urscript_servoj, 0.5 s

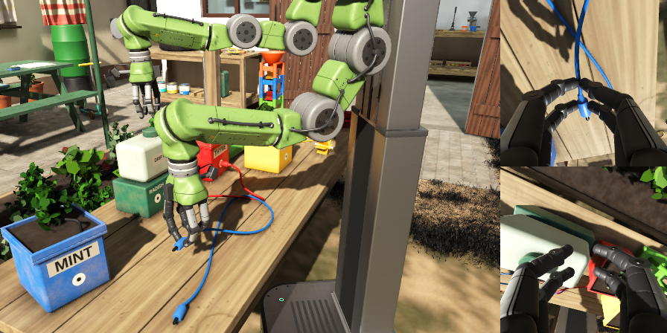R joints -8 9 77 16 49 -132 152, 567 -123 244, -5 1 -100, -10 -100 0, 26, tips 18 -21 147, 18 21 146, -18 22 146, -18 -22 146. L joints 19 -14 38 77 135 127 69, 428 320 83, -1 0 -100, -68 73 1, 0, tips 18 1 145, 18 -15 146, -18 -14 146, -18 13 146. Torso joints 787. Base. Camera 349 1048 542, -7 -92 -38, -100 8 -1
servoj([-0.1445, 0.1560, 1.3418, 0.2763, 0.8558, -2.3015, 2.6555]) # right
rq_move(202) # right
set_thumb([0.018, -0.021, 0.147]) # right
set_index([0.018, 0.021, 0.146]) # right
set_middle([-0.018, 0.022, 0.146]) # right
set_ring([-0.018, -0.022, 0.146]) # right
servoj([0.3385, -0.2420, 0.6647, 1.3440, 2.3535, 2.2130, 1.1987]) # left
rq_move(255) # left
set_thumb([0.018, 0.001, 0.145]) # left
set_index([0.018, -0.015, 0.146]) # left
set_middle([-0.018, -0.014, 0.146]) # left
set_ring([-0.018, 0.013, 0.146]) # left
set_torso([0.787])
set_base([0.000, 0.000, 0.0000])

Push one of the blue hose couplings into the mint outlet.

servoj([-0.1165, 0.2599, 1.2219, 0.2415, 0.8076, -2.2165, 2.7288]) # right
servoj([0.0126, -0.3163, 0.7081, 1.3536, 2.3728, 2.1899, 0.8751]) # left
set_thumb([0.018, -0.023, 0.129]) # left
set_index([0.018, 0.021, 0.125]) # left
set_middle([-0.018, 0.025, 0.123]) # left
set_ring([-0.018, -0.023, 0.123]) # left
set_torso([0.791])
set_base([0.000, 0.000, 0.0002])
